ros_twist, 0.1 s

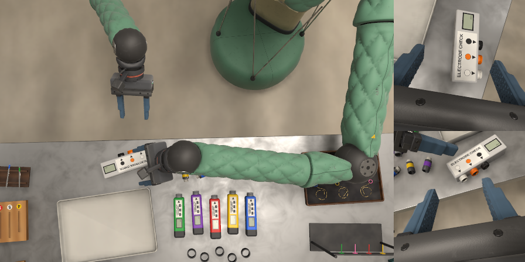R 780 -114 970, 65 38 -66, 52 -86 1, 60. L 900 -17 923, 46 -49 -74, -70 -72 5, 90. Camera 818 131 1918, -10 -7 -99, -56 83 0

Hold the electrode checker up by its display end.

right_twist: {linear: {x: 0.022, y: 0.110, z: -0.055}, angular: {x: -0.03, y: 0.04, z: 0.12}}
right_gripper: {position: 0.060}
left_twist: {linear: {x: 0.109, y: -0.161, z: -0.086}, angular: {x: 0.29, y: 0.21, z: 0.18}}
left_gripper: {position: 0.090}
